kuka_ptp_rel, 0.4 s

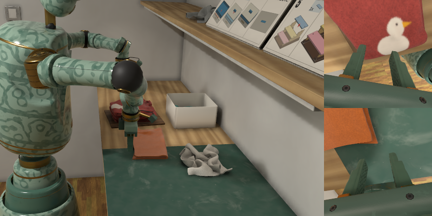R joints 112 42 -128 127 -119 61 -105, 379 -158 71, 1 15 -99, -10 -98 -15, 37. L joints 86 70 -78 129 121 -112 65, 393 296 162, 1 0 -100, -50 -87 -1, 40. Torso joints 273. Base. Camera 211 -1403 693, 21 91 -35, 98 -21 5

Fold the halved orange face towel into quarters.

R: PTP_REL {A1 0.06, A2 0.05, A3 -0.02, A4 0.22, A5 -0.19, A6 0.05, A7 0.20}
R: GRIP(38.0)
L: PTP_REL {A1 0.03, A2 0.14, A3 0.02, A4 0.23, A5 0.01, A6 0.01, A7 0.09}
SET_base({forward 35.9, left 6.5, turn_left -0.07})
